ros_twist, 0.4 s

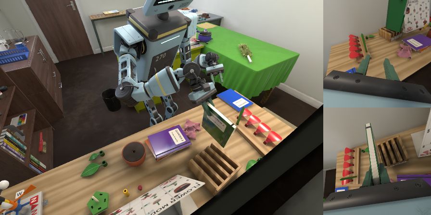R 629 -249 306, 62 2 -78, -22 -96 -20, 16. L 472 120 207, 69 -60 -40, -72 -63 -29, 40. Base. Camera 819 -727 796, -53 49 -69, 71 71 -4

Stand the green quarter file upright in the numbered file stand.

right_twist: {linear: {x: 0.113, y: -0.081, z: -0.051}, angular: {x: -0.47, y: -0.15, z: 0.15}}
right_gripper: {position: 0.000}
left_twist: {linear: {x: 0.031, y: 0.086, z: -0.056}, angular: {x: 0.21, y: 0.96, z: 0.21}}
left_gripper: {position: 0.040}
cmd_vel: {linear: {x: 0.000, y: 0.000}, angular: {z: 0.000}}
